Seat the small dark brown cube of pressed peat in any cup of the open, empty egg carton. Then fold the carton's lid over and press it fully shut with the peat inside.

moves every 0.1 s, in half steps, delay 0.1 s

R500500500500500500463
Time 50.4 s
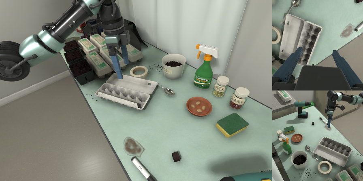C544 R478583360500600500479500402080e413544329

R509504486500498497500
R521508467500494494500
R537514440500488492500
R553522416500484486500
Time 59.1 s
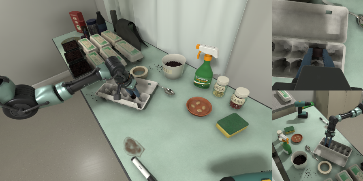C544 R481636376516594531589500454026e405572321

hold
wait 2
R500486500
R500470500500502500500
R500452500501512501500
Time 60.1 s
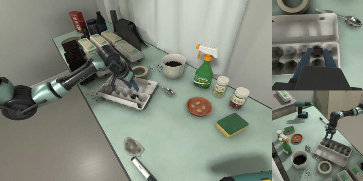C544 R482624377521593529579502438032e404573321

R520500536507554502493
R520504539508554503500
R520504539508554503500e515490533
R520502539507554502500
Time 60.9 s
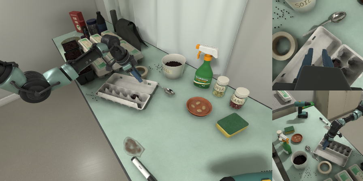C544 R490623393537592515507513401023e411568333

R518510533507552502500
R514518526507546502500
R508528517507538502500
R505528509504528502500
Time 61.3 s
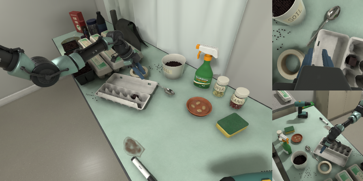C544 R494626401539592505469518407023e417562344

R503522506503518500500
R500512503503510500500
hold
R500500500500500500500
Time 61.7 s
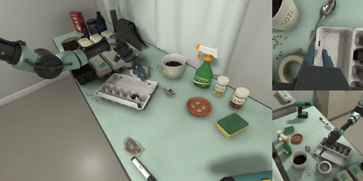C544 R495631402539592501455520413023e419559347

hold
R501502501
R504514502
R508526503
R507528504
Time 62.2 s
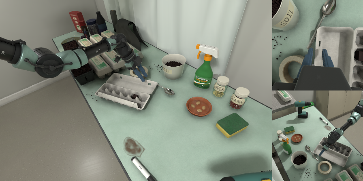C544 R495632402539592501454520413023e420558348

R504522504
R503518503
R503514503
hold
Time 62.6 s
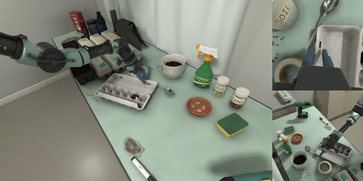C544 R497638403539592501454520413023e423555351

R500502500
hold
R500500500500500500493
hold
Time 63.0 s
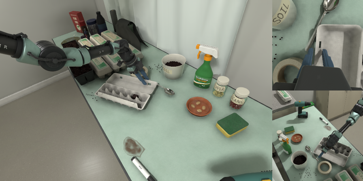C544 R497639403539592501455520413023e423554351

R500500500500500500493
R500500500500500500493
R500500500500500500495
hold
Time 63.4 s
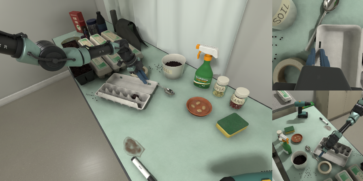C544 R497639403539592501455520413011e423554351

R499502499500500500496
hold
R499500501
R500496503
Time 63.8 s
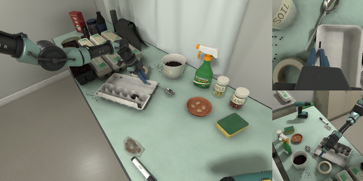C544 R497638403539592500455520413010e424554351

R501490501504500499500
R500482500506500497497
R500474500506502497497
R499472499506502497497
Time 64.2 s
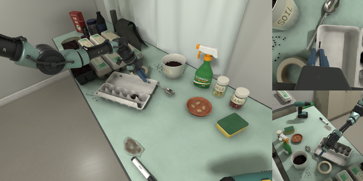C544 R497635403540592502455522413008e422556349

R499470496506500497500
R497470494506500497497
R496470493507500496500
R496472490506500497500
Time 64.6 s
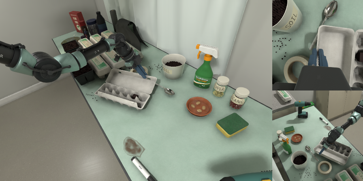C544 R496628402542591506455526415004e418560345

R495472489507500496500
R493474487514500492497
R493476484522500488500
R492474483527500485500
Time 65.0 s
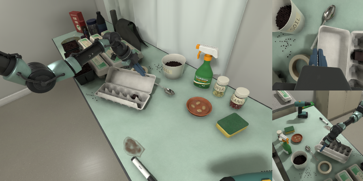C544 R495622400546588514457536417002e413565339

R493474481532500484500
R492476480533500482500
R489478480533500482500
R491480479533500482500
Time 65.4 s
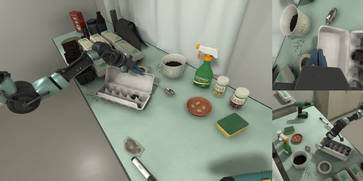C544 R493617396556576534463559429001e402572326

R489482477533500482500
R488486476533500482500
R488488476533500482500
R486490474533500482500
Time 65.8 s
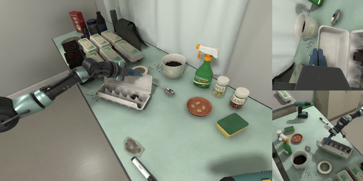C544 R490613391564559549471578444001e391574312

R486492474533500482500
R486494474533500482500
R485496473532500484500
R484500471532500484500
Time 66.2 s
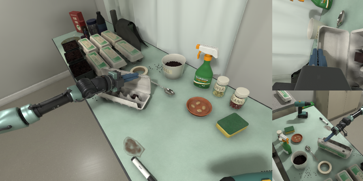C544 R487611386571535561483593467001e383573302

R487502471532500484500e535488439
R489504471532500484500
R488504473532500484500
R488506476530500485500
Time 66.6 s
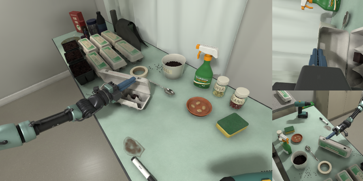C544 R484611378574505567497600495001e389571289

R488508478527500485500
R490506484522500488500
R493506490514500492517
R496502496507500496500
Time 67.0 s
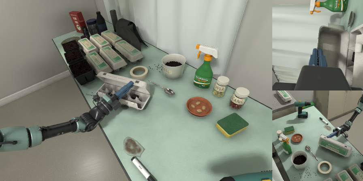C544 R481612374574485566508599514001e394571291

R499500499
hold
hold
hold
R490500484
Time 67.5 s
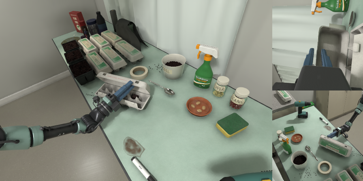C544 R481613373573483566509598516018e395572293

R484498468499500501500
R487492466491500508500
R488484473484500518500
R490478484475500529500
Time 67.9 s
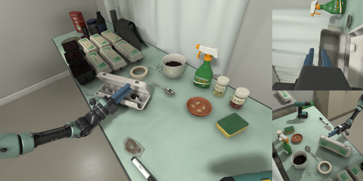C544 R478611367574490566504599511018e392570286

R494476497468500536482
R500476511467500537500
R504478521467498537500
R513486543467496537500e468532594
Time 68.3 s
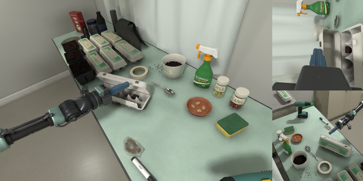C544 R477607367573520565480598491000e378566279

R528500564467498537500e526540608
R536510573464502540500
R536512573464502540500
R525522556472500529500
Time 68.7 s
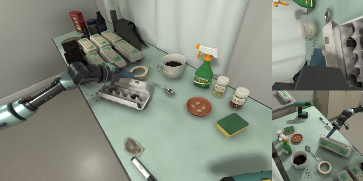C544 R483605380561556556454583467000e382573302

R508542531486500514500
R489542497
R470522468
R460508452
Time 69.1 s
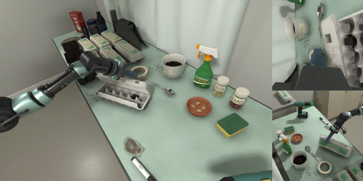C544 R485613386553570547444571458000e391575312

R457506449
R457516455
R457530466
R465538481
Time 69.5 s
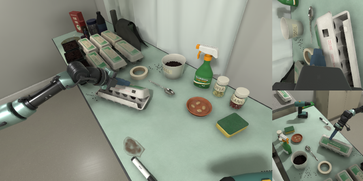C544 R475616376553570547444571458000e381573302

R478538488499500501500
R489532494
R494526497
R499518499e504498493
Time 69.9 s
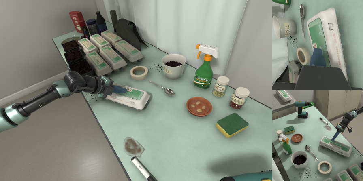C544 R470623373553571547443570457000e377572298

R499512499
hold
hold
R496492496
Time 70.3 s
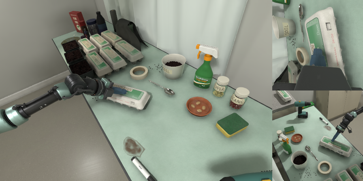C544 R470625373553570547444571458000e377572297

R493474493
R492450491
R488434490
R486428488
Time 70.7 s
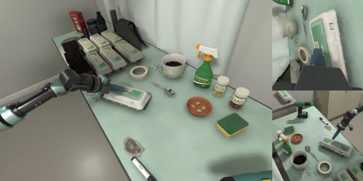C544 R469617371553571547443570457000e375571296

R486430488500500500540
R489440488500500500540
R492452491500500500540
R496474496500500500540
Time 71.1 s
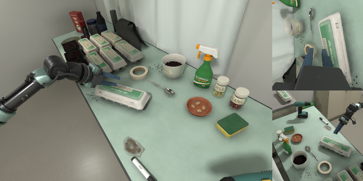C544 R466602369553571547443571457029e373570294

R499492499500500500540
R500500500500500500530
hold
hold
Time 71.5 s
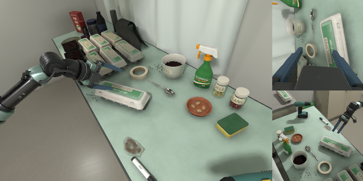C544 R465600368553571547443571457079e372570294

hold
hold
hold
hold
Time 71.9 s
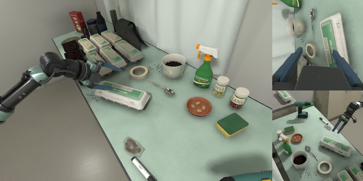C544 R465600368553571547443570457080e372570294

hold
hold
hold
hold
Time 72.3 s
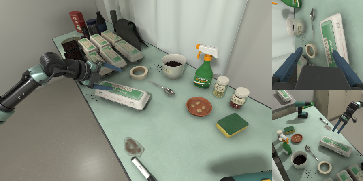C544 R465600368553571547443570457080e372570294

done
